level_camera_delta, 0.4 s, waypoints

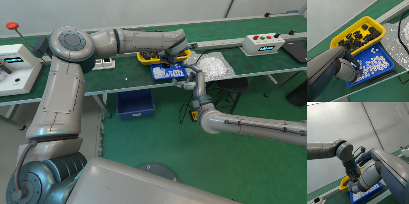R 111 371 383, -70 20 69, 55 -46 69, 59, tips 15 8 122, 23 82 123, 6 83 123, -9 32 78, -18 33 70. L 97 476 546, 13 99 -5, 25 -9 -96, 0, tips 15 -41 121, 16 -64 122, 6 -34 78, -8 -30 70, -17 -31 63. Camera 573, 0 84 54, 100 0 0

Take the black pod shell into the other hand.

R442541518536488505494t500504500i501499500m500498500r500500499l500500500 L481487479468468493501t501489496i501511498m501501494r500501495l501500497
